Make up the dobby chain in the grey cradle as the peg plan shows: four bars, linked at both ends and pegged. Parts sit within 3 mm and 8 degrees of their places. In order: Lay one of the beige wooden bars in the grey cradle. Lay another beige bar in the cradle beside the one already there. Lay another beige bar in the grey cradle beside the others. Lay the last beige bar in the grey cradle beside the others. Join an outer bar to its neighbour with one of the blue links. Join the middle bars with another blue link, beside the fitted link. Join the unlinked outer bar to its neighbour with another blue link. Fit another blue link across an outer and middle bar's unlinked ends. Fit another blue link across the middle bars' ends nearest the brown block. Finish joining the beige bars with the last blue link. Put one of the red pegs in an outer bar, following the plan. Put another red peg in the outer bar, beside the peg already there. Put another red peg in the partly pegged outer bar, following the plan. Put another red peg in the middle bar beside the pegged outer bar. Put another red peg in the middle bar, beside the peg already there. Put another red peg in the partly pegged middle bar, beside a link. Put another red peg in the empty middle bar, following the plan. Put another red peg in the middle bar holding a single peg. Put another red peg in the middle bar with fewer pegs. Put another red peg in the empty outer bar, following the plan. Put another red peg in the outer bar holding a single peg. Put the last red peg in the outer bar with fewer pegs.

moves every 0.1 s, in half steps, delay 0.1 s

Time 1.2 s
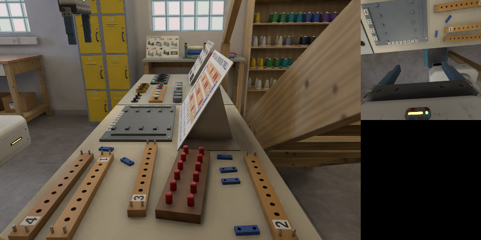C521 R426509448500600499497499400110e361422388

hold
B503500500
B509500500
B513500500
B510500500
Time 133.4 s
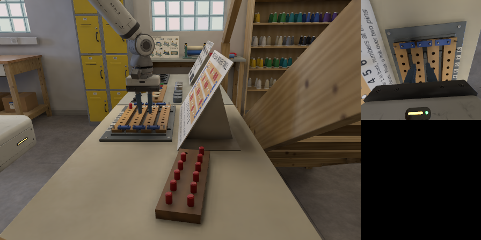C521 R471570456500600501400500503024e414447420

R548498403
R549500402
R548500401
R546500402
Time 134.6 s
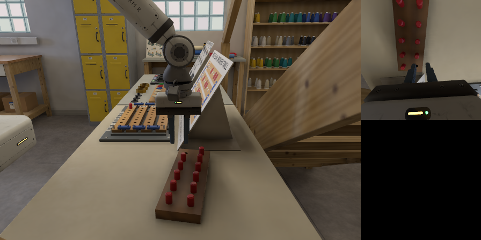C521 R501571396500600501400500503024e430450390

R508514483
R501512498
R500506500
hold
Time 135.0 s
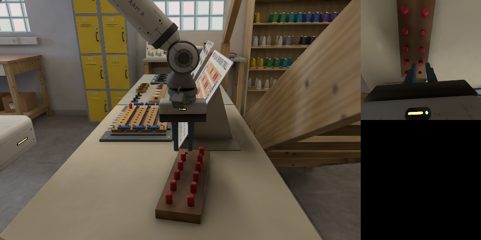C521 R502573392500600500400500503024e432453388

hold
R499500502
hold
hold
hold
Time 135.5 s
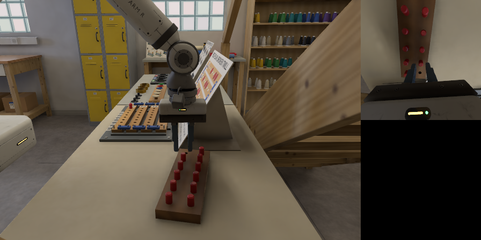C521 R502573392500600500400500503024e432453388

R500514500
R500528503
R500534503
R500528500
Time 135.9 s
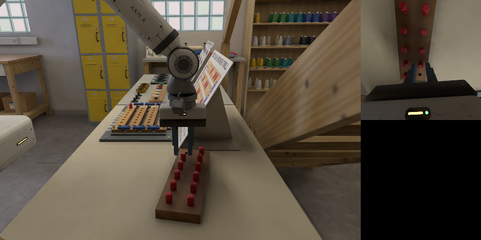C521 R502577392500600500400500503024e434454388

R498516499
hold
hold
R500500500500500500475
hold
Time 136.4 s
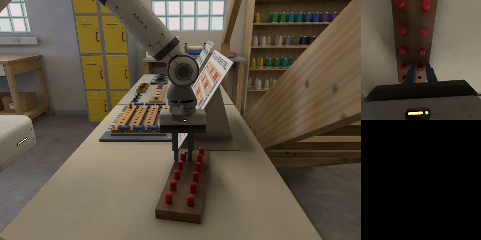C521 R502580392500600500400500503024e435456388

hold
hold
hold
hold
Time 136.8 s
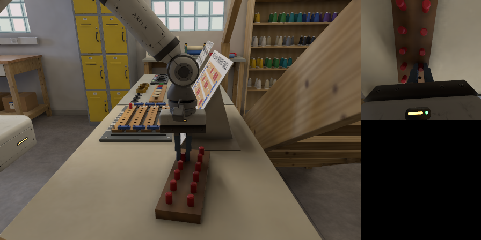C521 R502580392500600500400500503012e435456388

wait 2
R500476500
R496450505
R485432526
R471434551
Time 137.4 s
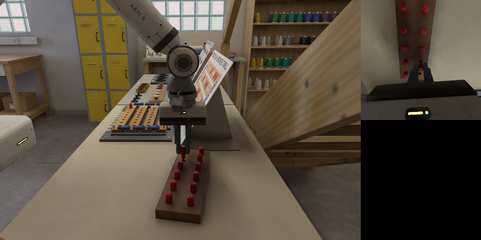C521 R502574393500600500400500503012e433454388

R462452574
R454474588
R449490594
R449498597
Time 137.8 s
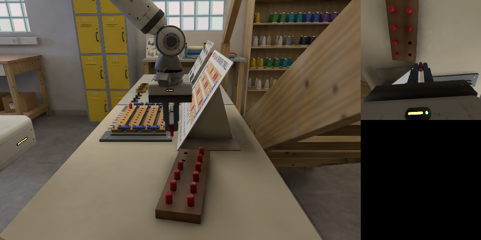C521 R493565409500600500400500503012e424446394

R448500596
R449500597
R448500596
R448500596
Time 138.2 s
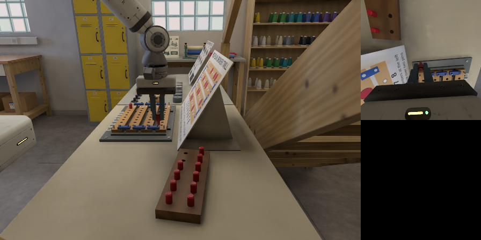C521 R483565430500600500400500503012e418444404

R448500596
R449498597
R449498597
R449500597
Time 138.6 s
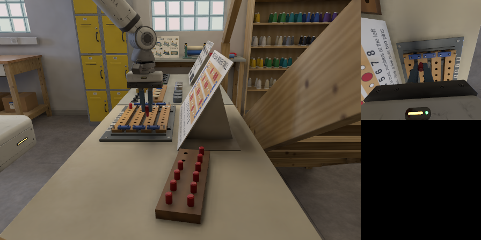C521 R472565450500600499400500503012e413443414

R448500596
R448500596
R450500595
R450502595
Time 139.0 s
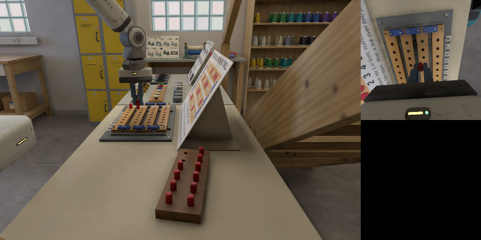C521 R461565470501600499400501503012e408444423

R449504597
R450510593
R459522574
R471532551
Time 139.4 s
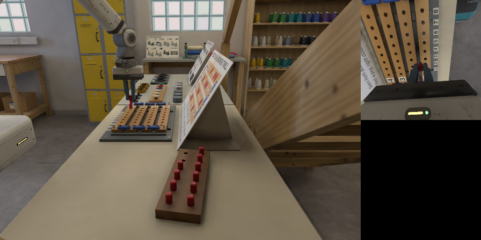C521 R451567490501600499400501503012e404448434

R487530528502500501500
R496522509
R500514500
hold
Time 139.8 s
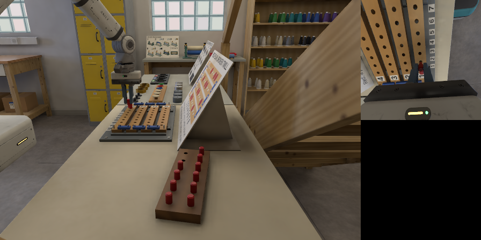C521 R448572495500600500400500503012e404452440

R500502500
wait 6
R500502500
R500506503
R500508503
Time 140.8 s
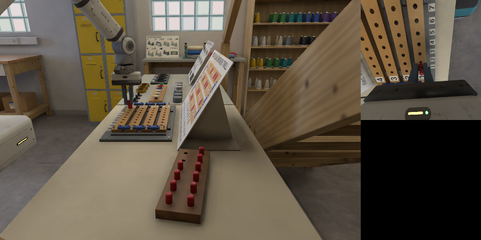C521 R448573495500600500400500503012e404453440

R499508502
R500510500
R500510500
R500510500
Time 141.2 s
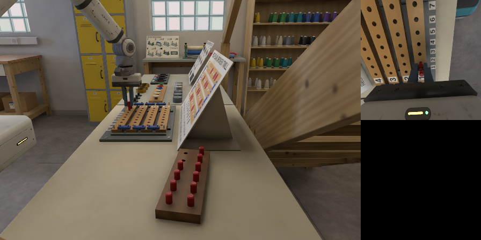C521 R448575496500600500400500503012e405454441

R500510500
R500510500
R500510500
R500508500
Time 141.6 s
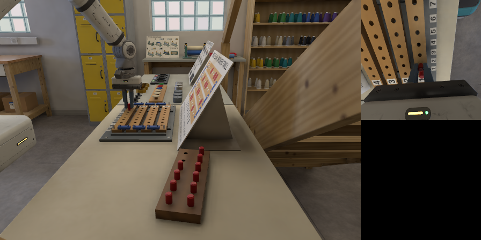C521 R448577496500600500400500503012e405455442

R500508500
R500506500
hold
hold
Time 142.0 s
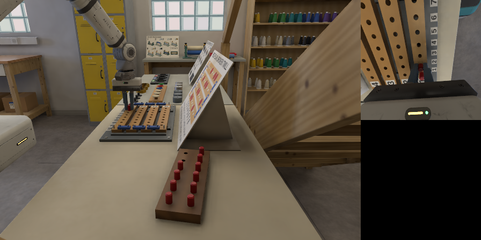C521 R448579496500600500400500503012e406456442

R500502500500500500514
R500502500500500500509
hold
hold
hold
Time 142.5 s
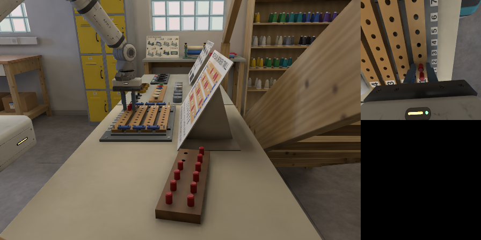C521 R448579496500600500400500503022e406456442

hold
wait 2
R500476497
R504454488
R520452457
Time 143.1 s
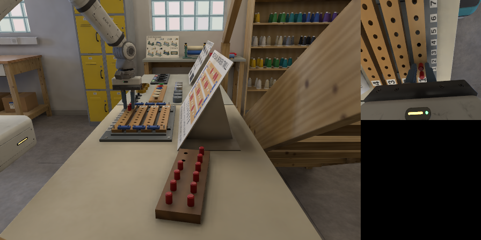C521 R448576495500600500400500503021e406455442

R535470424500500500503
R544484405
R546492399
R546498399
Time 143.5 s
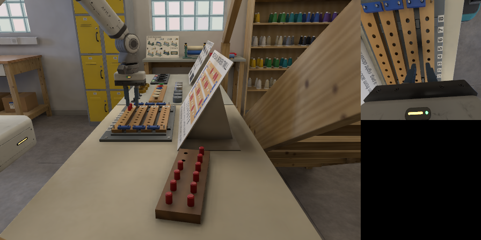C521 R456570479500600500400500503024e407448432

R546500399
R548500401
R546500399
R546500399
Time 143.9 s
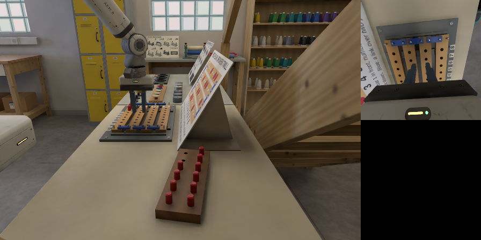C521 R465570458500600501400500503024e411445421

R546500399
R548498401498500499500
R546500399
R546500399
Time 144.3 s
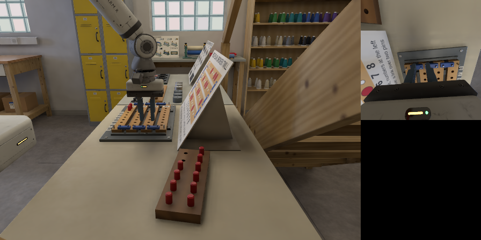C521 R475570437500600500400500503024e416444411

R546500399
R546500399
R546500399
R548498401
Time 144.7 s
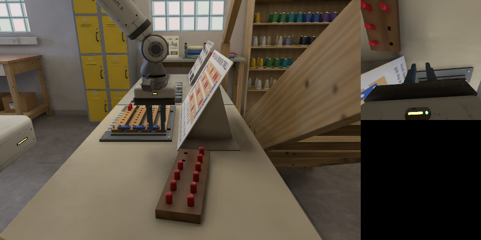C521 R485570416500600500400500503024e421445400

R546498399
R546500399
R545502401
R540504415
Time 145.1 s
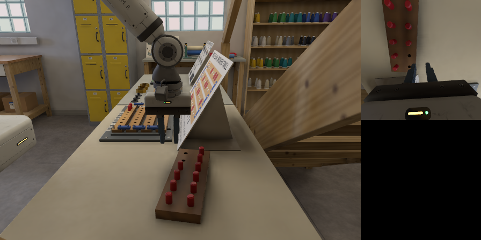C521 R495570394500600501400500503024e426447390

R532506431
R519510459
R508514483
R501510498
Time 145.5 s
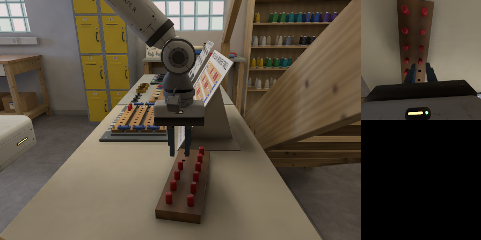C521 R500572382500600501400500503024e430451383

R500506500
hold
hold
hold
